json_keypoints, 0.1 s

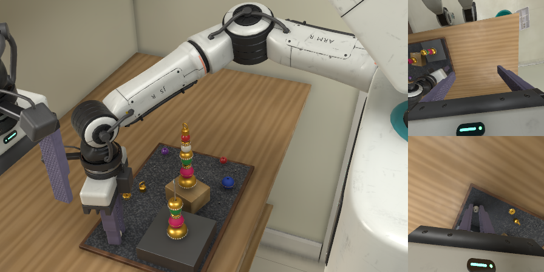R 532 -58 26, 0 0 -100, 30 -95 0, 18. L 497 148 267, 0 0 -100, 0 100 0, 128. Base. Camera 147 403 692, 32 -73 -60, -92 -39 -1
{"right": {"points": [533.0, -57.2, 145.8, 526.6, -39.4, 25.7, 538.3, -75.8, 25.8]}, "left": {"points": [497.5, 147.6, 386.9, 497.4, 221.6, 266.9, 497.6, 73.6, 266.9]}, "base": [0.0, 0.0, 0.000]}

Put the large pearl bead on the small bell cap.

{"right": {"points": [521.6, -60.4, 182.7, 515.6, -44.1, 62.7, 526.9, -77.2, 62.7]}, "left": {"points": [497.2, 147.5, 387.2, 497.0, 221.4, 267.2, 497.3, 73.4, 267.2]}, "base": [-0.1, -0.1, 0.000]}
